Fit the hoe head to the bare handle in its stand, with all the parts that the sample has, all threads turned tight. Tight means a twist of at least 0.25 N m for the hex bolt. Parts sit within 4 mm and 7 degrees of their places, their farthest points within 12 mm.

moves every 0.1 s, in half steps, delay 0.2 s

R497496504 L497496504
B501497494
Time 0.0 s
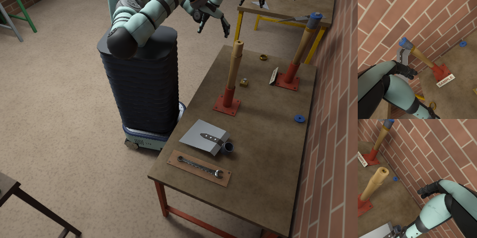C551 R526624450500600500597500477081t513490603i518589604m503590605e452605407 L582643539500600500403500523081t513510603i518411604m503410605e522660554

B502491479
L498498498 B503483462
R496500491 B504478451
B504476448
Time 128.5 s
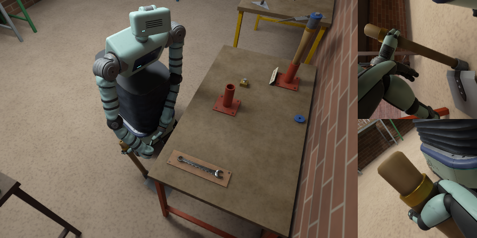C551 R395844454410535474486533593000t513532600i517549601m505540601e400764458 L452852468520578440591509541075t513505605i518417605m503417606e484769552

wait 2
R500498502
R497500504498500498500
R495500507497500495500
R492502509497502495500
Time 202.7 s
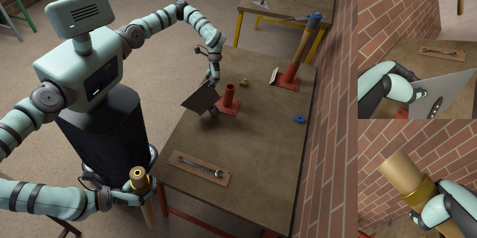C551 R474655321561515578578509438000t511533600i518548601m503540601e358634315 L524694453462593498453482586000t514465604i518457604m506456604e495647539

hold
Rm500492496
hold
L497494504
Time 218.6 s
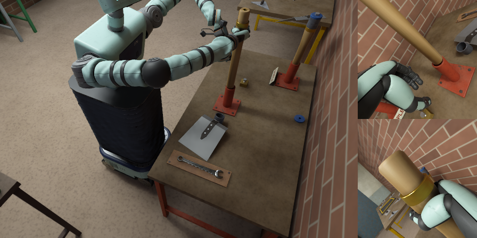C551 R557638482499509600600509500000t511533600i519549601m504540602e475623394 L552694503504600496435506576026t513480604i518441605m504441605e503637588

R498494500
R502494502
R502496502
R498498502
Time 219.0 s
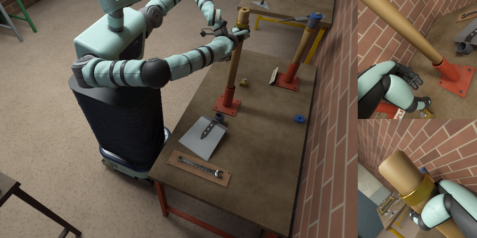C551 R557637482500509600600509500000t511533600i519549601m504540602e476623395 L552694503504600496435506576026t513480604i518441605m504441605e503637588

R496500499
R494500499
R494502499
R496504499m500492495
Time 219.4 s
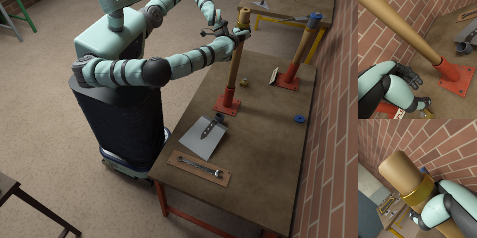C551 R558638482499509600600509500000t511533600i519549601m504540602e476624395 L552694503504600496435506576026t513480604i518441605m504441605e503637588

R496504499
R494502499
R494500499
hold
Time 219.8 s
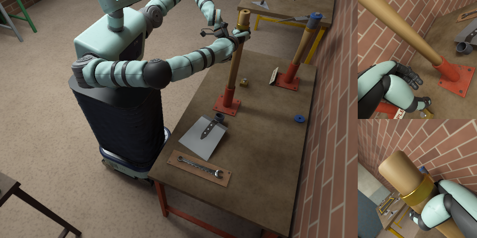C551 R558640482499509600600509500000t511533600i519549601m504539601e476626395 L552694503504600496435506576026t513480604i518441605m504441605e503637588

Rm500494497
hold
R494496499
R494508499m499492495
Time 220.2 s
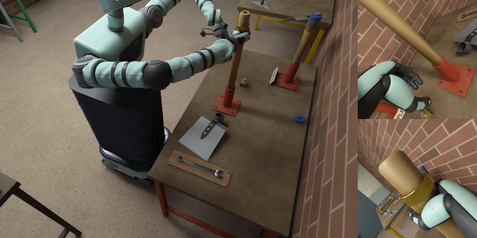C551 R558641482499509600600509500000t511533600i519549601m505540601e476626395 L552694503504600496435506576026t513480604i518441605m504441605e503637588

R494522499
R496530499
R496534499
R494534499
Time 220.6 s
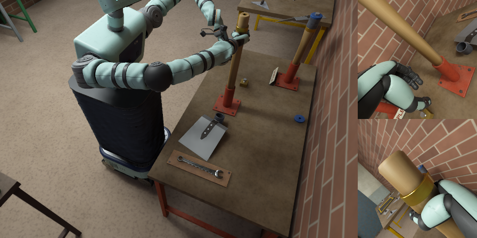C551 R558645482499509600600509500000t511533600i519549601m505539600e477630394 L552694503504600496435506576026t513480604i518441605m504441605e503637588

R494532499498500498500
R494534499
R494534499
R494534499
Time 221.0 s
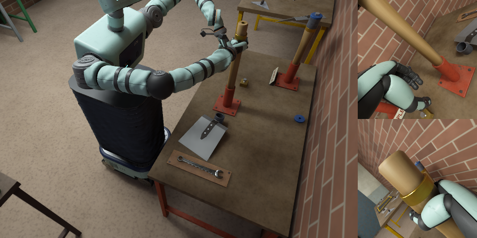C551 R558653482500509600600509500000t512533600i519549601m505539600e478638393 L552694503504600496435506576026t513480604i518441605m504441605e503637588

R494534499m499493497
R496534499
R496532499
R494532499t505526487m499491494
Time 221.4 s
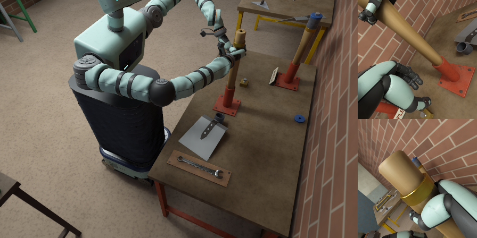C551 R558661482500509600600509499000t512533600i519549601m505539601e478644392 L552694503504600496435506576026t513480604i518441605m504441605e503637588

R494532497
R496526499m499492495
R494518501m500496499
R494506499
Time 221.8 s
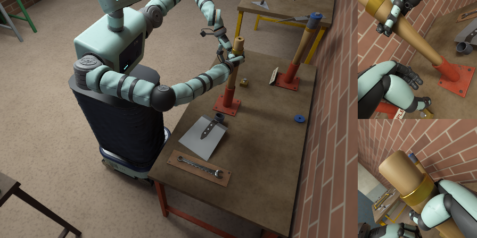C551 R558670482500509600600508499000t512533600i519549601m504539600e478651393 L552694503504600496435506576026t513480604i518441605m504441605e503637588

hold
hold
hold
R496496499500500500500t502514495i499495499m500497499 L491508496500504500500t500506500i500494500m500494500
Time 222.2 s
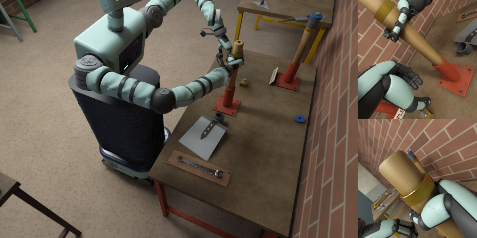C551 R557673482500509600600508500000t512533600i518549601m504540601e478654393 L552694503504600496435506576026t513480604i518441605m504441605e503637588

R496496497t499500500i500501500m500499500 L483520495502508500500t500512500i500488500m500488500
Rt500499500m500501500 L481526494502508500500t500517500i500484500m500484500
R495498495i500501500m500502500 L483526493502508500500t500518500i500483500m500483500
Rt501501499i500501500m500502499 L481526492502510500500
